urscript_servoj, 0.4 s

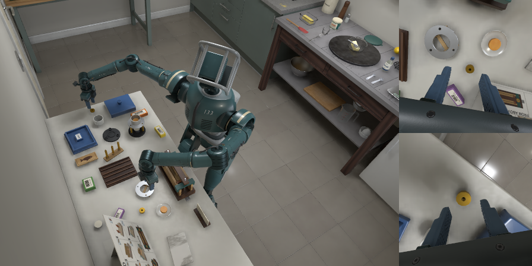R joints 76 88 -94 59 -81 75 -150, 318 -703 65, -1 0 -100, -87 -49 1, 47. L joints 110 13 -115 78 -66 75 41, 511 39 185, 1 -1 -100, 30 95 0, 46. Torso joints 405. Base. Camera 981 613 1449, -53 -37 -76, -64 76 9
servoj([1.3256, 1.5331, -1.6422, 1.0226, -1.4180, 1.3008, -2.6122]) # right
rq_move(145) # right
servoj([1.9283, 0.2204, -2.0056, 1.3669, -1.1472, 1.3106, 0.7138]) # left
rq_move(148) # left
set_torso([0.405])
set_base([0.000, 0.000, 0.0000])

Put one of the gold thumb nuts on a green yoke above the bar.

servoj([1.7952, 0.1077, -2.0728, 1.0194, -1.1237, 1.2910, 1.0009]) # left
set_base([0.000, 0.000, -0.0002])
